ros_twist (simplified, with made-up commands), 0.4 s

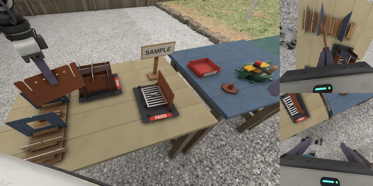R 394 -285 1170, 0 0 -100, 0 -100 0, 128. L 393 435 1045, -1 1 -100, 59 81 0, 3. Head 15 48. Camera 147 21 1353, 65 17 -74, 26 -97 0

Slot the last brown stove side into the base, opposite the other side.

right_twist: {linear: {x: 0.000, y: 0.000, z: 0.000}, angular: {x: 0.00, y: 0.00, z: 0.00}}
right_gripper: {position: 0.128}
left_twist: {linear: {x: 0.108, y: -0.208, z: 0.007}, angular: {x: 0.00, y: 0.00, z: 0.72}}
left_gripper: {position: 0.000}
head: {pan: 0.00, tilt: 0.00}
